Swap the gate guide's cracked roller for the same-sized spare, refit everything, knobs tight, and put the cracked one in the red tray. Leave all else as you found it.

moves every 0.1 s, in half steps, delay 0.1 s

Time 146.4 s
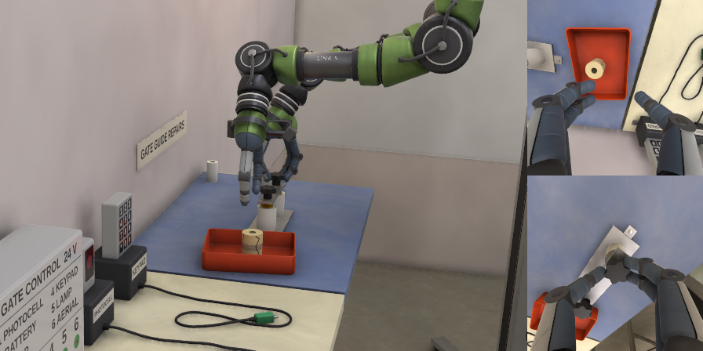C516 R519633719501600500588499547025t500479644i512520646m488521646e614547743 L504620643500600500488500401055t500537645i512465646m488465647e589546640

hold
hold
hold
Rt500518493i500486495m500486495
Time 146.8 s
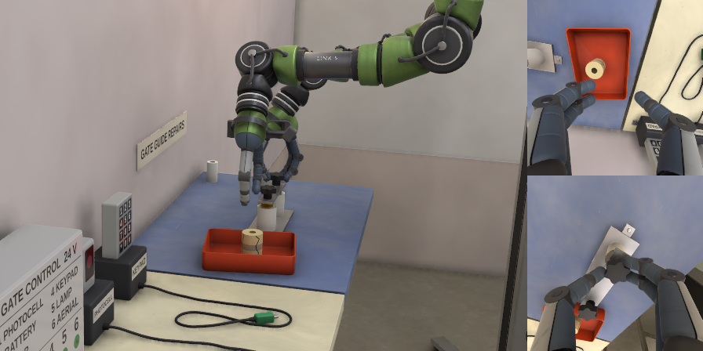C516 R519633719500600500591500541026t500478644i512521646m488521646e615547743 L504620643500600500488500401055t500537645i512465646m488465647e589546640

R502498500t500502500i500499500m500499500
Rt500499500i500501500m500501500
R502498502500496500500t500498500i500502500m500502500
R502500502500474500500t500497500i500503500m500503500
R502500500500446500500t500494500i500507500m500507500
R502500500500414500500t500492500i500507500m500507500
R502498498500390500500t500494500
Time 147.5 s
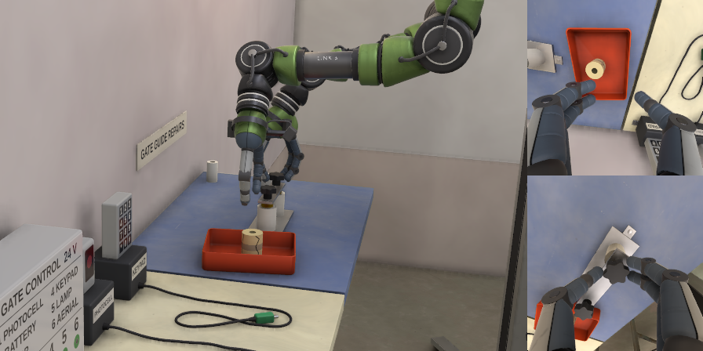C516 R519633720500600500586500552035t500474645i512525646m488526646e614547743 L504620643500600500488500401055t500537645i512465646m488465647e589546640

R500496498500372500500t500497501
R500496498498364502500
R500498498498362502500i500501501
R502498500498362500500
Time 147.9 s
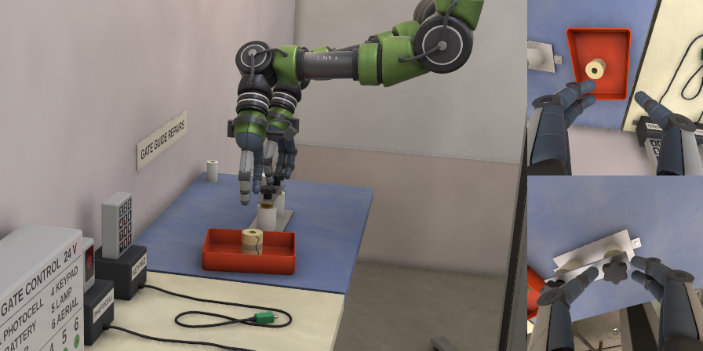C516 R520633720500600501536499593046t500468645i512530646m488530646e606546743 L504620643500600500488500401055t500537645i512465646m488465647e589546640

R502498500498360500500m500500501
R502496500500360498500
R502498500500360498500
R502498498500362498500
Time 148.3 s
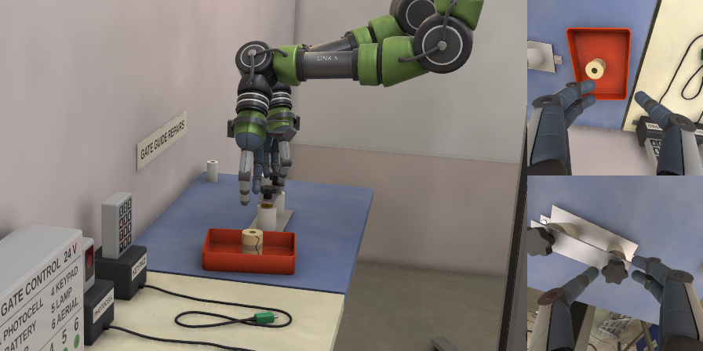C516 R520633720499600500460499591046t500468646i512531647m488531647e592542742 L504620643500600500488500401055t500537645i512465646m488465647e589546640

R504498501500362498500
R504496501500362498500
R504496501500362498500
R502496500500362498500
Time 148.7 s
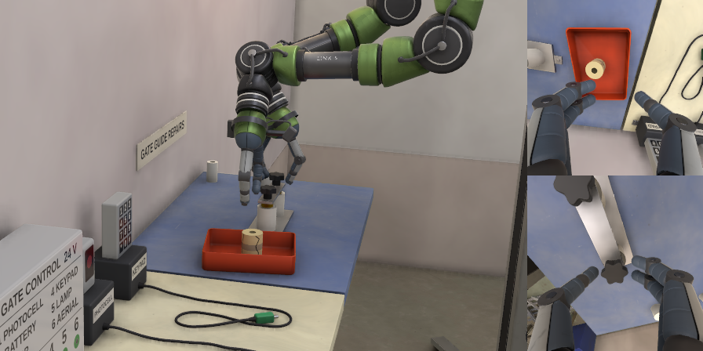C516 R520633720499600500407499536046t500468646i512531647m488531647e579536738 L504620643500600500488500401055t500537645i512465646m488465647e589546640

R502498498500360498500
R502498500500360500500
R502498500500360500500
R504498503502362500500
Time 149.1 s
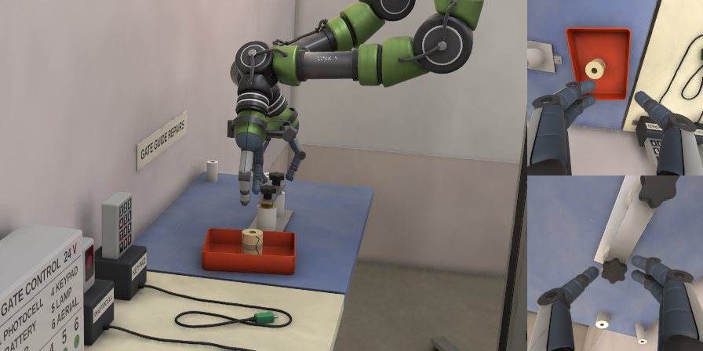C516 R519633720500600499409500460046t500468646i512531647m488531647e576534732 L504620643500600500488500401055t500537645i512465646m488465647e589546640

R502498500502362500500
R504498501502362500500
R502498500502362500500
R504498503502364500500
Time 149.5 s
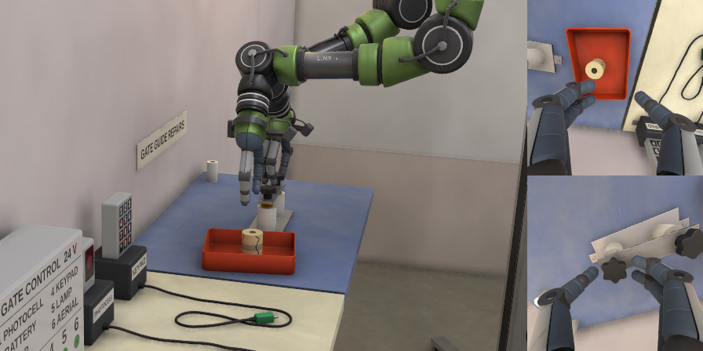C516 R519633720500600499464499407046t500468646i512531647m488531647e585538731 L504620643500600500488500401055t500537645i512465646m488465647e589546640

R504498503502376500500
R504498503500396500500t500504500i500496500m500496500
R502498502500432502500t500512500i500488500m500487500
R502500500500468502500t500512500i500487500m500487500
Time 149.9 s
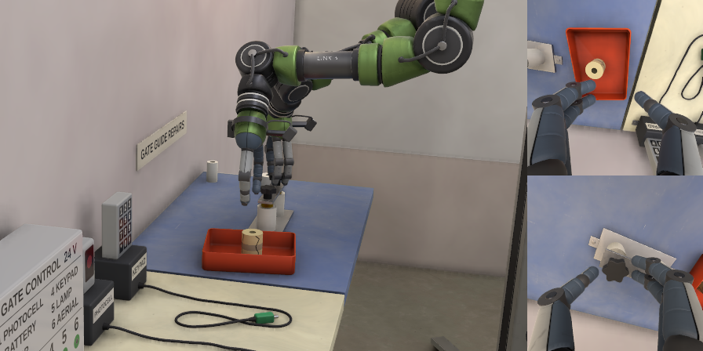C516 R519633720501600500534500406044t500469646i512530647m488530647e598543735 L504620643500600500488500401055t500537645i512465646m488465647e589546640

R502500500500514502500t500503499i500497499m500497499
R502500500500552500500t500511495i500490496m500490496
R502500500500590500500t500524489i500481492m500481492
R502498500500618500500t500532483i500475489m500475489
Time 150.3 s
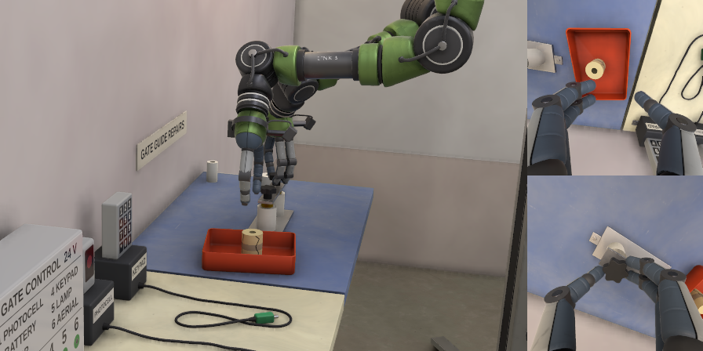C516 R520633720500600500538500407028t500477645i512522646m488522646e599544735 L504620643500600500488500401055t500537645i512465646m488465647e589546640

R504498501500636500500t500530484m500477490
R504496501500640500500t500530485i500475490m500477491
R504496499500628498500
R502496498500608498500
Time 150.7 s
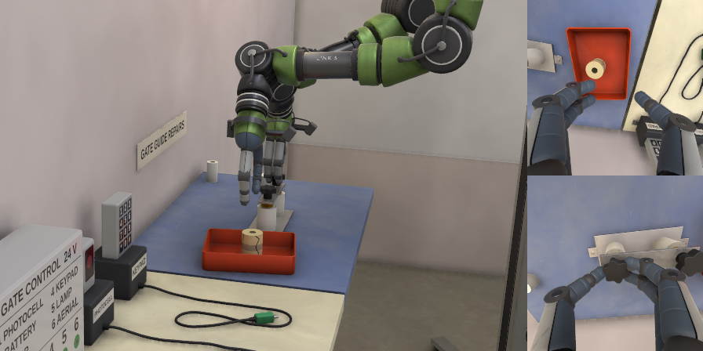C516 R520633720499600499470499405024t500479643i512521646m488519645e587539731 L504620643500600500488500401055t500537645i512465646m488465647e589546640

R502496498500572498500
R502496498500540498500
hold
hold
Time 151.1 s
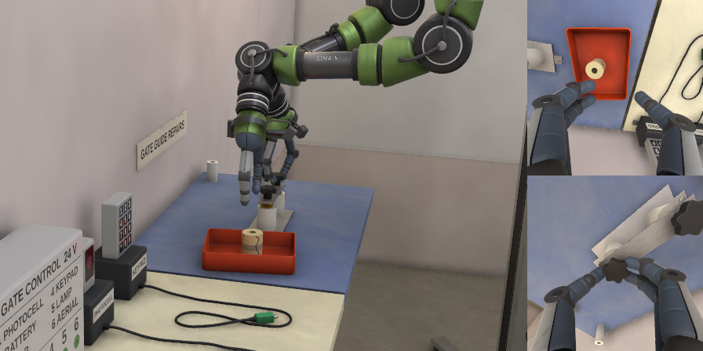C516 R520633720500600500429500430024t500479644i512521646m488519645e580536731 L504620643500600500488500401055t500537645i512465646m488465647e589546640

hold
R502496498500526500500
R503496496500556500500
R501496496500594500500
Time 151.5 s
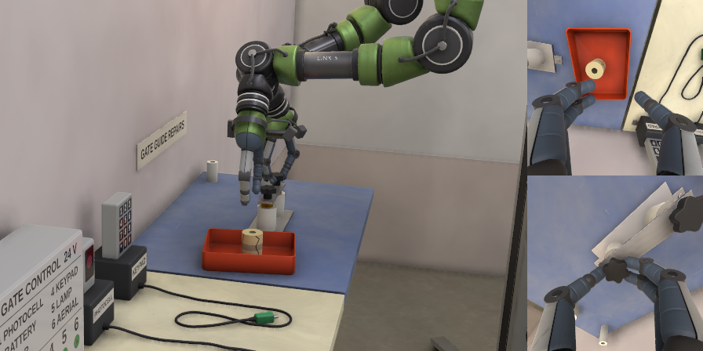C516 R520633720500600500425500433024t500479644i512521646m488519645e579535731 L504620643500600500488500401055t500537645i512465646m488465647e589546640

R501496496500620500500
R501496496498636500500
R501496496498640500500
R499496496498628500500
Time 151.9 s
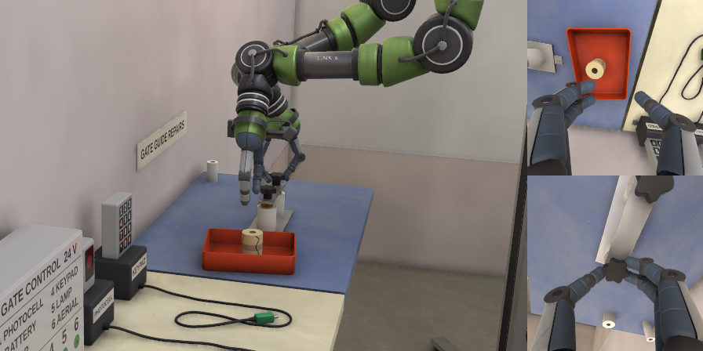C516 R520633720500600500401500486024t500479644i512521646m488519645e576534734 L504620643500600500488500401055t500537645i512465646m488465647e589546640

R499494496498606500500
R498494498498570500500
hold
hold
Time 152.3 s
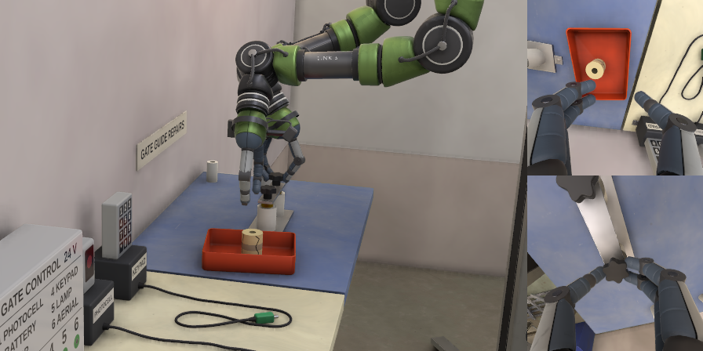C516 R520633720500600500412500548024t500479644i512521646m488519646e581537739 L504620643500600500488500401055t500537645i512465646m488465647e589546640

hold
hold
R496496497500528502500
R496496497500558502500
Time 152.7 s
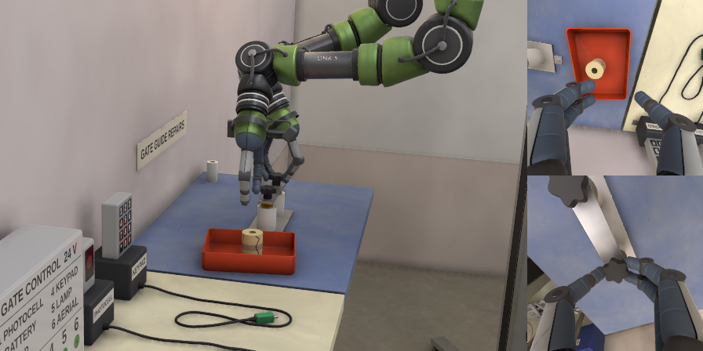C516 R520633720500600500415500553024t500479644i512521646m488519646e581537739 L504620643500600500488500401055t500537645i512465646m488465647e589546640

R496496497500596502500
R496496497500620502500
R496496499498636502500
R496496499498640502500
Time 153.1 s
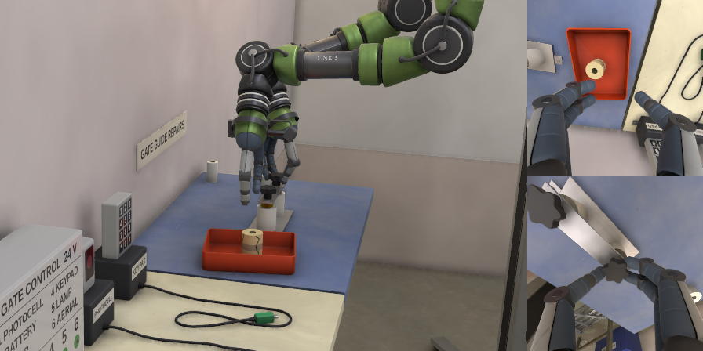C516 R520633720500600501444499583024t500479644i512521646m488519646e588540742 L504620643500600500488500401055t500537645i512465646m488465647e589546640

R496494499498628502500
R496494501498606502500
R496494501498570502500
hold
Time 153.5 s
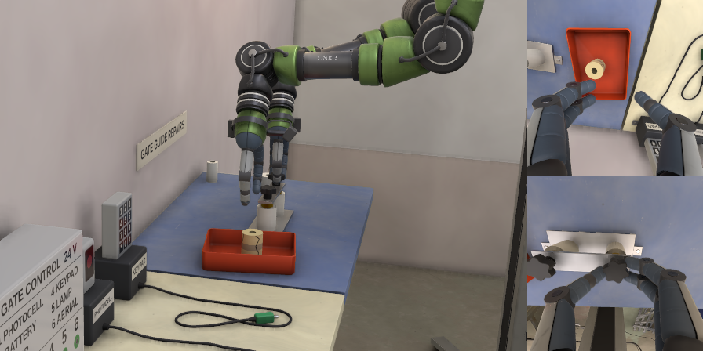C516 R520633719501600501513499599024t500479644i512521646m488519646e602545743 L504620643500600500488500401055t500537645i512465646m488465647e589546640

hold
hold
hold
R498494502501526504500
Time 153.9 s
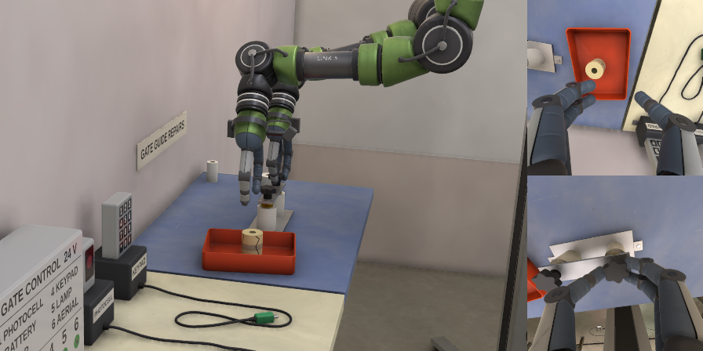C516 R520633719501600500529500596024t500479644i512521646m488519646e605545743 L504620643500600500488500401055t500537645i512465646m488465647e589546640

R498494502502554502500
R497496504502588502500
R497496504500608502500
R497494504499610504500
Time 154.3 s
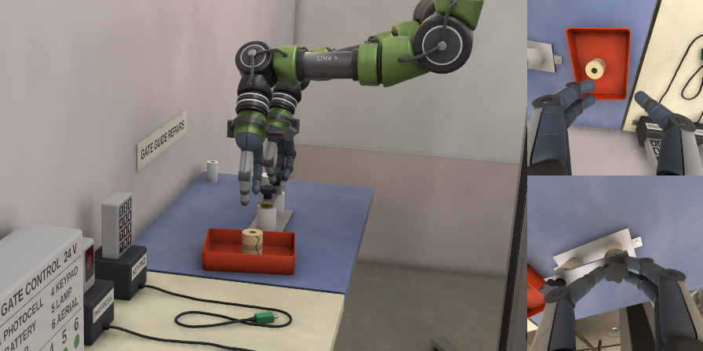C516 R520633719501600500550499586024t500479644i512521646m488519646e608546743 L504620643500600500488500401055t500537645i512465646m488465647e589546640

R497494504499598504500
R497494504499566504500
hold
R497494504501514504500
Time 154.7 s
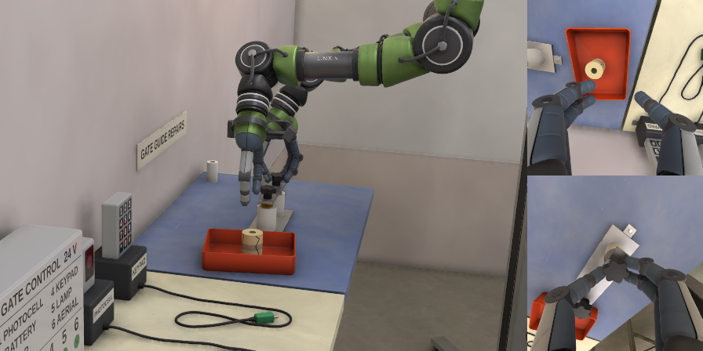C516 R520633719501600500588499547024t500479644i512521646m488519646e614547743 L504620643500600500488500401055t500537645i512465646m488465647e589546640

hold
hold
hold
hold
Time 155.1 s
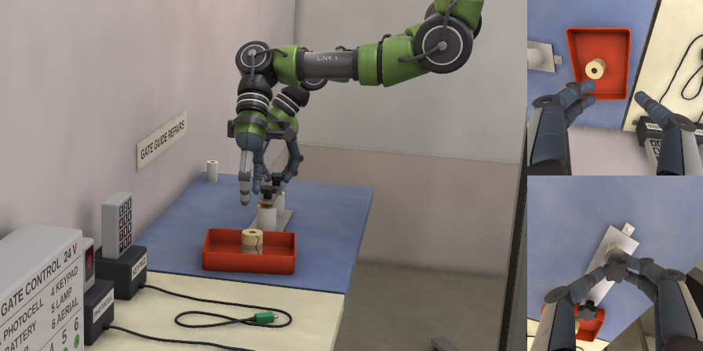C516 R520633719500600500591500541024t500479644i512521646m488519646e615547743 L504620643500600500488500401055t500537645i512465646m488465647e589546640

R499494504t500517493i500485495m500487495
R499494504500498502500t500502500i500498500m500499500
Rt500499500i500501500m500501500
R499496504502494500500t500498500i500502500m500502500
R501498504502472500500t500497500i500503500m500503500
R501498504502444500500t500493500i500506500m500508500
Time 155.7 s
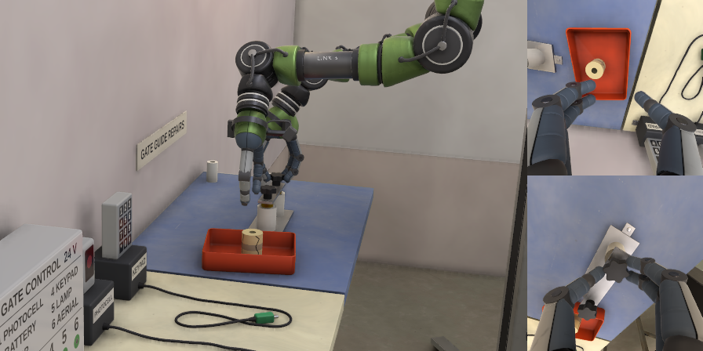C516 R520633719500600499591500542029t500477644i512524646m488522646e615547743 L504620643500600500488500401055t500537645i512465646m488465647e589546640

R502498502500410500500t500492501i500506500m500509500
R500498500500388500500t500495501
R500498498498372502500t500497501m500503500
R500498498498362502500
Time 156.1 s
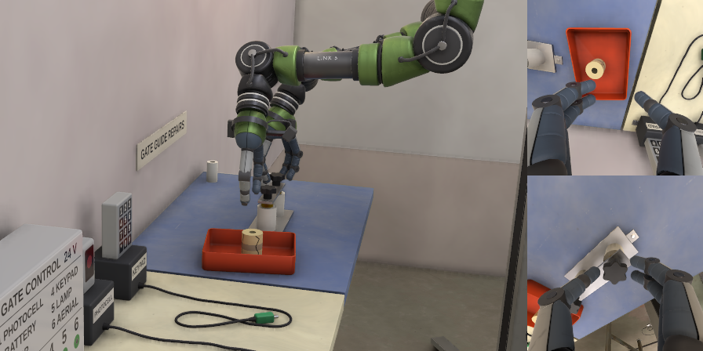C516 R520633720501600501567499574044t500470645i512530646m488531646e611546743 L504620643500600500488500401055t500537645i512465646m488465647e589546640

R500498498498356502500
R500496498498352500500
R502496498498352500500
R502496500500352498500
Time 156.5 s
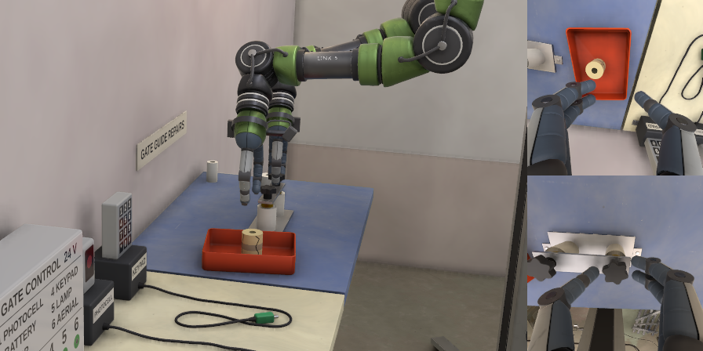C516 R520633719499600500495499600045t500469645i512531646m488531646e599544743 L504620643500600500488500401055t500537645i512465646m488465647e589546640

R504498501500352498500
R504498501500352498500
R504498501500352498500
R504498501500352498500
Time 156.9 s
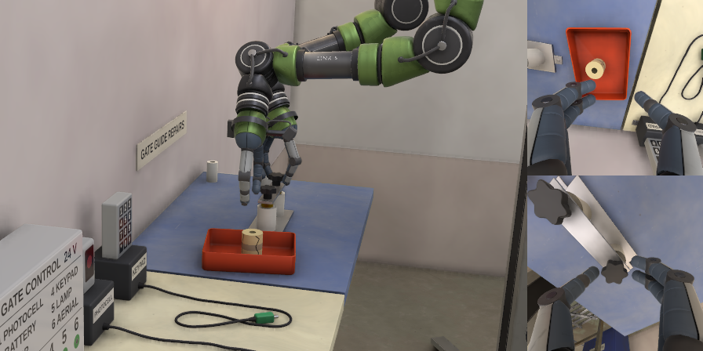C516 R519633720499600500422499563045t500468645i512531646m488531646e583538740 L504620643500600500488500401055t500537645i512465646m488465647e589546640

R502496500502352498500
R504496501502352498500
R502496500500352500500
R504498501500352500500
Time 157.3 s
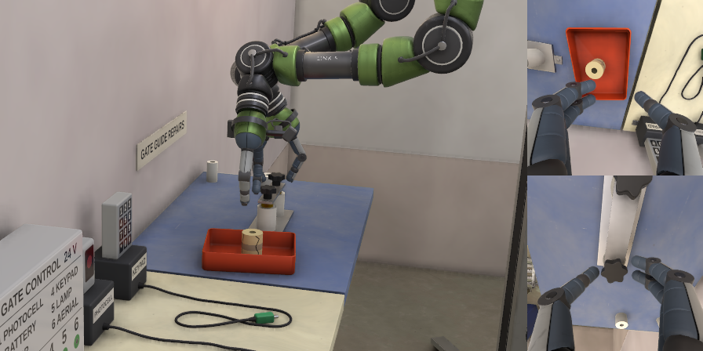C516 R520633720500600500401500484045t500468645i512531646m488531646e576534734 L504620643500600500488500401055t500537645i512465646m488465647e589546640

R502498500500352500500
R504498501502352500500
R504498503502366500500
R504498503502384500500t500502500i500499500m500499500
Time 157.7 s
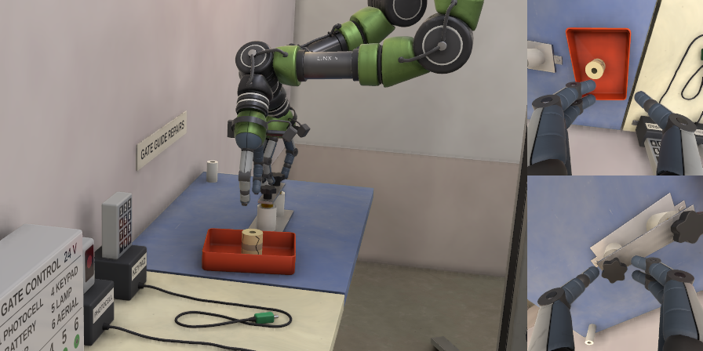C516 R519633719500600499445499416045t500468645i512531646m488531646e582537731 L504620643500600500488500401055t500537645i512465646m488465647e589546640

R502498502502420500500t500510500i500490500m500490500
Rt500512500i500488500m500488500
R502500500502504500500t500510500i500489500m500488500
R502500500500544500500t500501500i500499500m500495500
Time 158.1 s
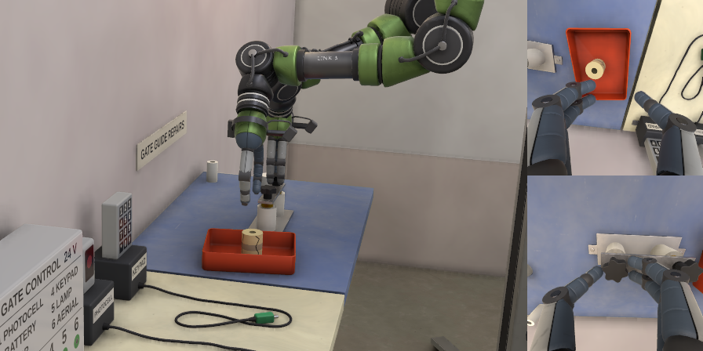C516 R520633720501600500496500400031t500476646i512524647m488524647e591541732 L504620643500600500488500401055t500537645i512465646m488465647e589546640

R502500500500582500500t500509497i500493498m500495498
R504500501500612500500t500523490i500484494m500486494
R504498501500632500500t500532484i500476490m500479491
R504498499500642500500t500533482i500474489m500478491
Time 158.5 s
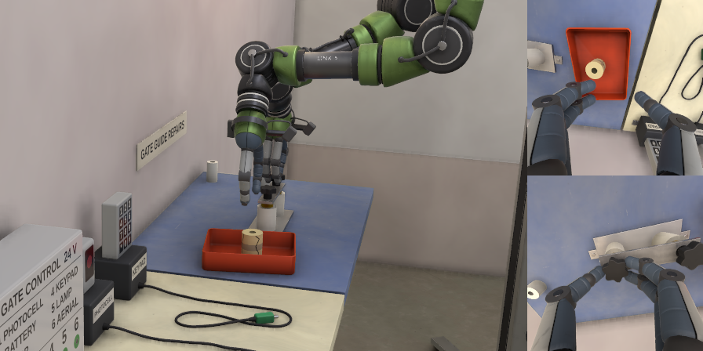C516 R519633720500600500461500408025t500478645i512521646m488519646e585538731 L504620643500600500488500401055t500537645i512465646m488465647e589546640

R503496496500632500500
R503496496500614498500t500532483
R501496496500580498500
R501496496498546498500
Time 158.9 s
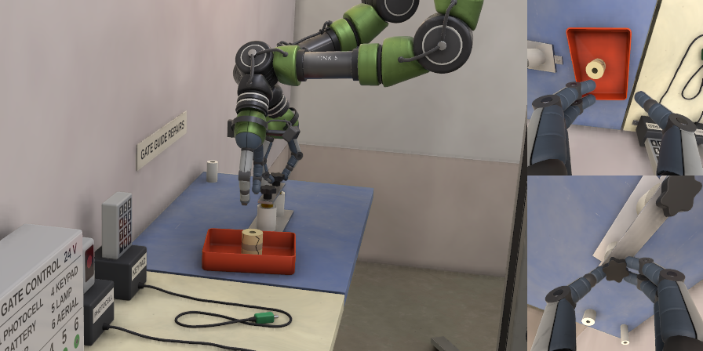C516 R520633720500600500409500458023t500479644i512521646m488519645e577534732 L504620643500600500488500401055t500537645i512465646m488465647e589546640

hold
hold
hold
R501496496500526502500
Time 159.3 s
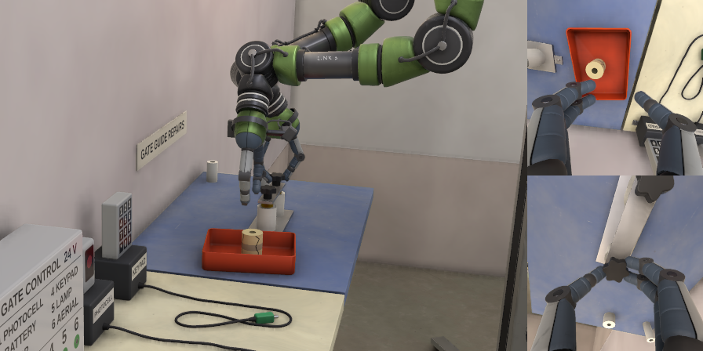C516 R520633720501600500403501477023t500479644i512521646m488519645e575533734 L504620643500600500488500401055t500537645i512465646m488465647e589546640

R501496496500556502500
R499496496500594502500
R499496496500618500500
R499496496498634500500
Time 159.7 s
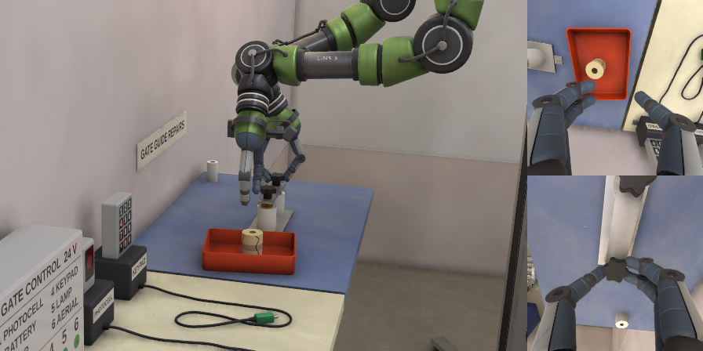C516 R520633720500600500400500501023t500479644i512521646m488519645e577534735 L504620643500600500488500401055t500537645i512465646m488465647e589546640

R497496495498638500500
R496496497498626500500
R496496497498604500500
R496494497498568502500
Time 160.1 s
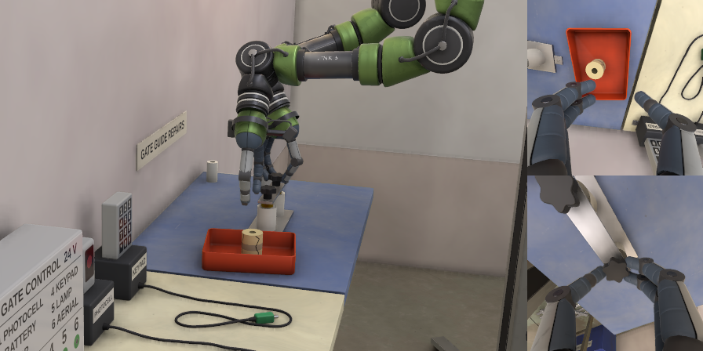C516 R520633720500600501427500568023t500479644i512521646m488519645e584539740 L504620643500600500488500401055t500537645i512465646m488465647e589546640

R496494497498536502500
hold
Ri500473488
R496496499500502502500
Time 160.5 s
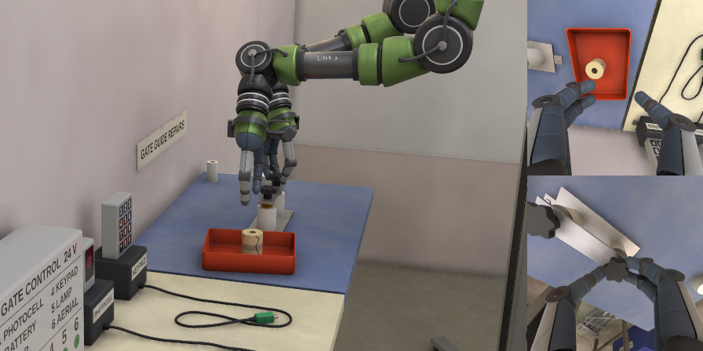C516 R520633719501600500450500587023t500480644i512521646m488519645e589541742 L504620643500600500488500401055t500537645i512465646m488465647e589546640

hold
hold
hold
R496496499500526502500
R494496499500556502500
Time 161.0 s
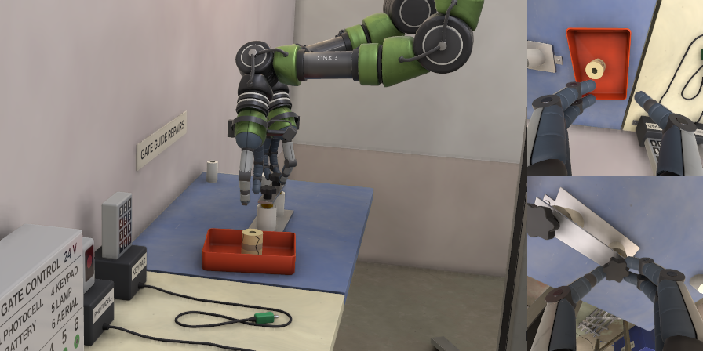C516 R520633720500600500451500587023t500479644i512521646m488519645e590541742 L504620643500600500488500401055t500537645i512465646m488465647e589546640

R494496499500594502500
R494496501500620502500
R494496501500636502500
R494496501500640502500
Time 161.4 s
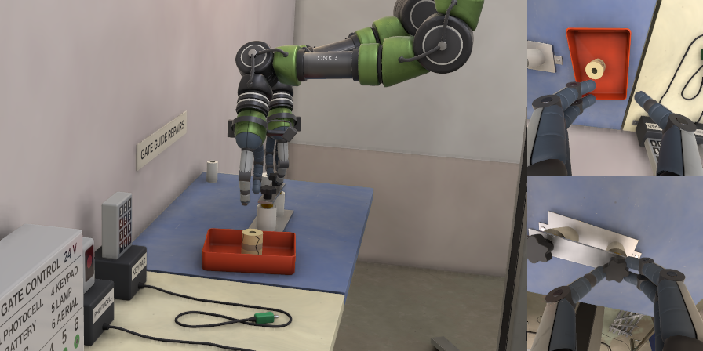C516 R520633719501600501490499599023t500479644i512521646m488519645e598544743 L504620643500600500488500401055t500537645i512465646m488465647e589546640

R495494503499626504500
R495494503497604504500
R495494503497568506500
R495494503499538504500
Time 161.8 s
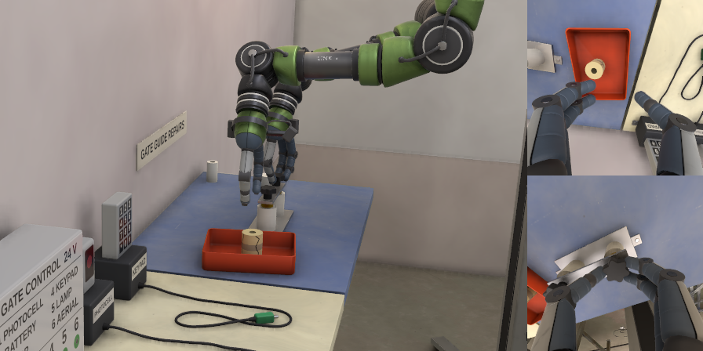C516 R520633719501600501557499582023t500480644i512521646m488518645e609546743 L504620643500600500488500401055t500537645i512465646m488465647e589546640

hold
hold
hold
hold
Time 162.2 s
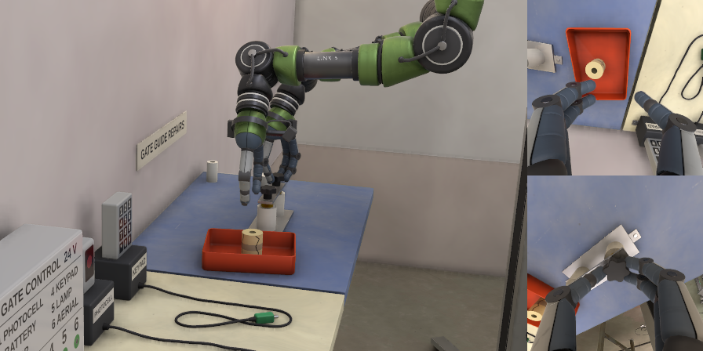C516 R520633719501600500568499573023t500480644i512521646m488518645e611546743 L504620643500600500488500401055t500537645i512465646m488465647e589546640

Rt500517493i500486495m500489496
R497494506t500499500i500499500m500499500
Rt500499500i500501500m500501500
R497496506500500502500t500498500i500502500m500502500
R497496504500478502500t500498500i500504500m500503500
R500498502500450502500t500493500i500508500m500509500
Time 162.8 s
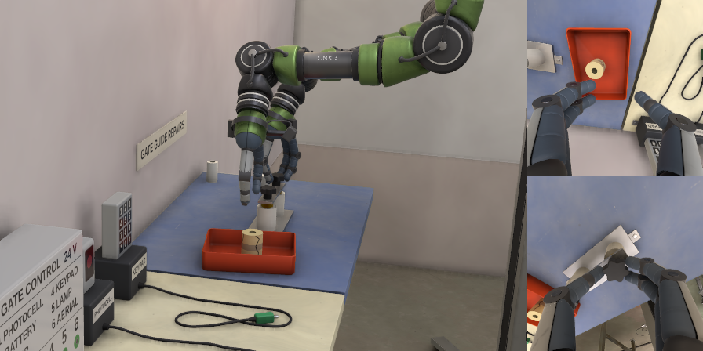C516 R520633719500600500569500573029t500476645i512523646m488521646e612546744 L504620643500600500488500401055t500537645i512465646m488465647e589546640

R500498502500416500500t500491500m500510500
R502498500500390500500t500494500m500509500
R502498500500376500500m500504500
R502498498498370500500m500501500
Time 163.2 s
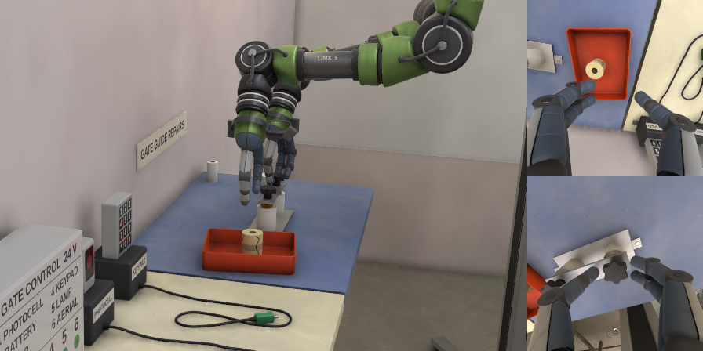C516 R520633720500600501537499593045t500468645i512530646m488530646e606546743 L504620643500600500488500401055t500537645i512465646m488465647e589546640

R502498498498368500500
R502498498498368500500
R502498500500366500500
R502496500500368498500
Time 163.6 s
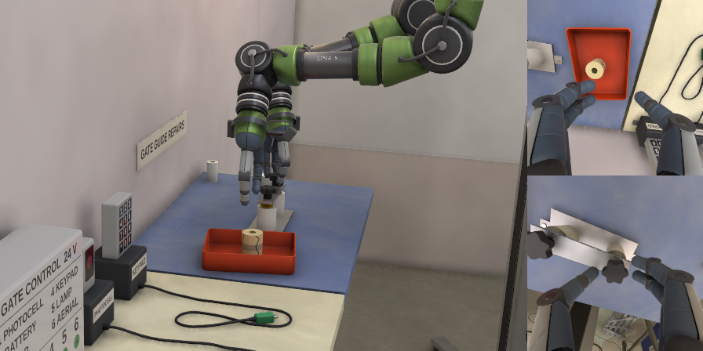C516 R520633720499600500465500594046t500468645i512531646m488532646e593542743 L504620643500600500488500401055t500537645i512465646m488465647e589546640

R502496500500368498500
R502496500500370498500
R504498499500384498500
R504498499500404498500t500503500i500496500m500497500
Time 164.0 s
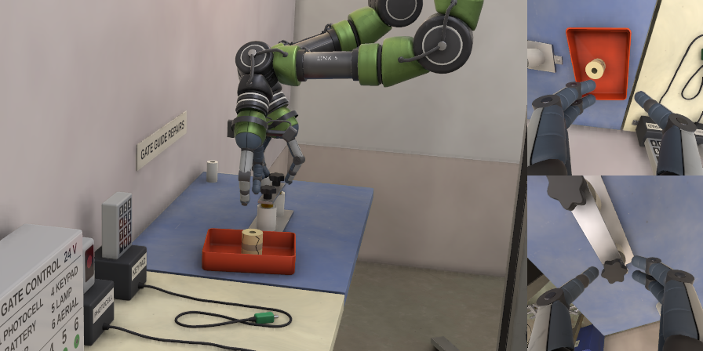C516 R520633720499600500410499544046t500468645i512531646m488532646e580537739 L504620643500600500488500401055t500537645i512465646m488465647e589546640

R504498499500440498500t500511500i500488500m500489500
R502498500500474500500i500488500
R502498500500516500500t500510500i500493500m500489500
R502498500500554500500t500499500i500498500m500496500
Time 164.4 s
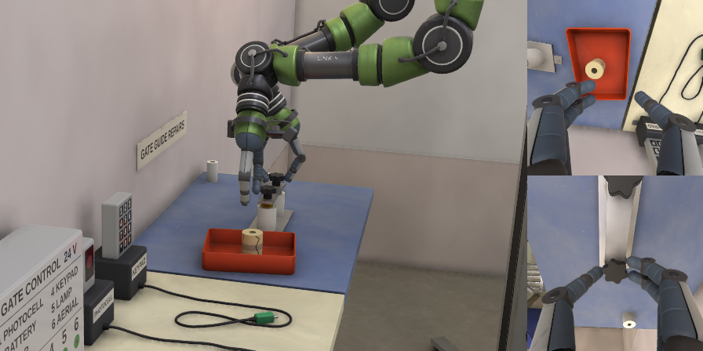C516 R520633719500600500400500503030t500476645i512522647m488524646e576534735 L504620643500600500488500401055t500537645i512465646m488465647e589546640

R502498500500590500500t500506498i500495498m500497499
R500498500500614500500t500520492i500485494m500487495
R500498500500614502500t500532484i500477490m500479491
R498496500500600502500t500533483i500475490m500478491
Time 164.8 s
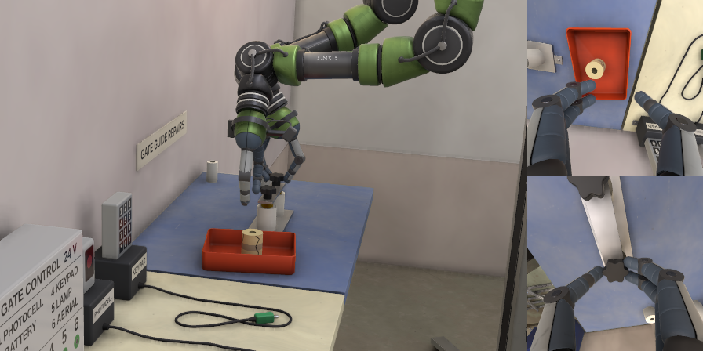C516 R520633720500600500409500542027t500476645i512520646m488520646e579536738 L504620643500600500488500401055t500537645i512465646m488465647e589546640

R502496502500568500500m500476490
Rt500530485i500480491
Ri500481492m500473489
Ri500482492
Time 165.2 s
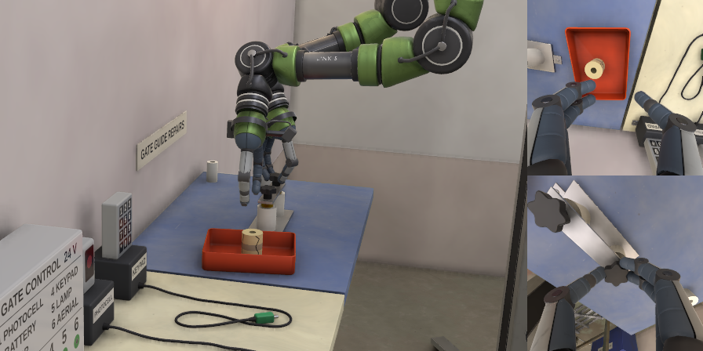C516 R519633719500600500435500576022t500479643i512515645m488522646e585539741 L504620643500600500488500401055t500537645i512465646m488465647e589546640

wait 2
Rt500516494i500491496m500486495
Rt500499500i500499500m500499500
Rt500499500i500501500m500501500
R507496507500504500500t500498500i500503500m500502500
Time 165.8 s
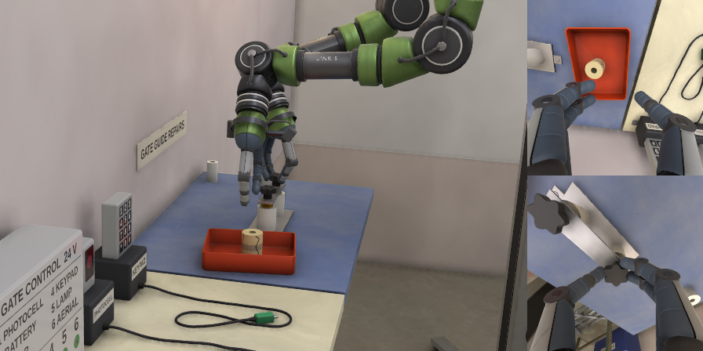C516 R519633719500600500436500577024t500478644i512515646m488523646e586539741 L504620643500600500488500401055t500537645i512465646m488465647e589546640

R507488505500506500500t500497500i500504500m500503500
R507476505500508500500t500492500i500513500m500508500
R508454510500514500500t500485501i500520500m500510500
R511438518500522500500t500490501i500520499
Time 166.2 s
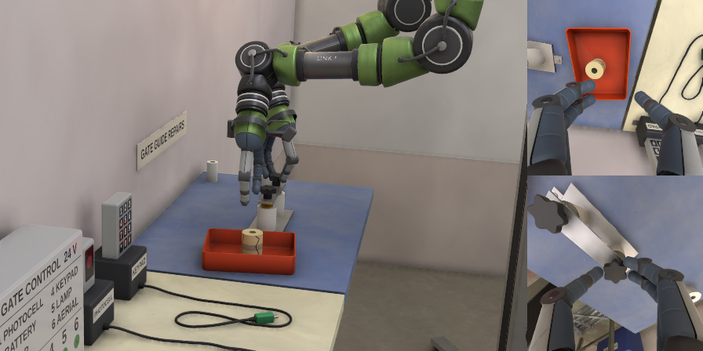C516 R519631719500600500439500579034t500473644i512522646m488527646e587540741 L504620643500600500488500401055t500537645i512465646m488465647e589546640

R518434536500532500500t500495501i500509500m500505500
R525442552500540500500i500501500
R530452565500544500500
R534458570500544500500
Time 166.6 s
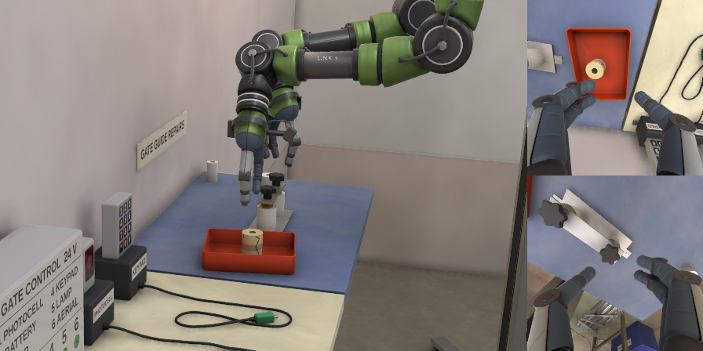C516 R522622724500600500451500587056t500463645i512538646m488535646e597543744 L504620643500600500488500401055t500537645i512465646m488465647e589546640

R534462570500544500500
R532464567500540500500
R526470554500534500500
R519478538502524500500
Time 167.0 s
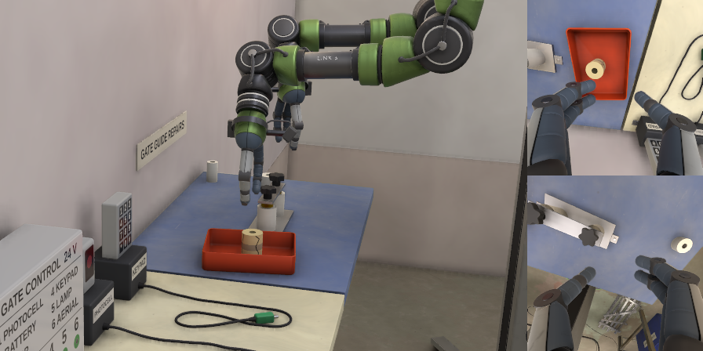C516 R527615735500600499474501597055t500463645i512536646m488535646e607546746 L504620643500600500488500401055t500537645i512465646m488465647e589546640

R512488523502514500500
hold
hold
hold
